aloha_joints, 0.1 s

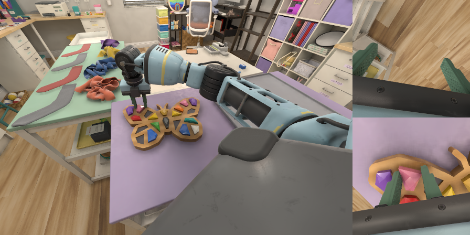R joints 111 30 -71 67 -104 98 70, 645 -248 40, 0 0 -100, -59 -81 0, 34. L joints 15 126 40 110 128 -94 39, 413 336 286, 0 0 -100, 0 100 0, 110. Torso joints 330. Base. Head -43 46. Camera 197 -55 431, 51 -47 -72, -68 -73 0
[0.261, 2.199, 0.698, 1.918, 2.239, -1.632, 0.683, 1.00, 1.938, 0.526, -1.244, 1.161, -1.817, 1.705, 1.222, 0.30, 0.330, 0.000, 0.000, 0.000, -0.749, 0.800]

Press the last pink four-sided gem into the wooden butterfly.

[0.259, 2.200, 0.698, 1.915, 2.239, -1.632, 0.682, 1.00, 1.935, 0.522, -1.247, 1.162, -1.822, 1.701, 1.228, 0.21, 0.329, 0.000, 0.000, 0.000, -0.747, 0.800]
